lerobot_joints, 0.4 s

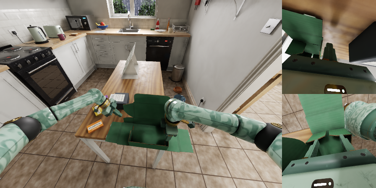R joints 68 32 -82 110 100 -111 22, 408 -113 81, 0 -1 -100, -100 0 0, 67. L joints 58 42 -66 77 119 -76 -50, 516 188 47, -2 -59 -81, 100 -2 -1, 0. Torso joints 315. Base. Camera 157 9 596, 73 7 -68, 10 -100 0
{"right_j1.pos": 68.0, "right_j2.pos": 32.4, "right_j3.pos": -82.0, "right_j4.pos": 110.5, "right_j5.pos": 99.6, "right_j6.pos": -111.2, "right_j7.pos": 22.4, "right_grip.pos": 61, "left_j1.pos": 57.7, "left_j2.pos": 42.4, "left_j3.pos": -65.8, "left_j4.pos": 77.2, "left_j5.pos": 118.9, "left_j6.pos": -76.0, "left_j7.pos": -49.7, "left_grip.pos": 0, "t1.pos": 315.1, "forward.pos": 0.0, "left.pos": 0.0, "turn_left.pos": 0.0}

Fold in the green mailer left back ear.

{"right_j1.pos": 67.3, "right_j2.pos": 32.3, "right_j3.pos": -82.0, "right_j4.pos": 109.7, "right_j5.pos": 98.8, "right_j6.pos": -110.7, "right_j7.pos": 21.4, "right_grip.pos": 61, "left_j1.pos": 55.3, "left_j2.pos": 40.0, "left_j3.pos": -66.5, "left_j4.pos": 82.2, "left_j5.pos": 111.3, "left_j6.pos": -69.2, "left_j7.pos": -45.4, "left_grip.pos": 0, "t1.pos": 314.7, "forward.pos": 0.0, "left.pos": -0.1, "turn_left.pos": 0.0}
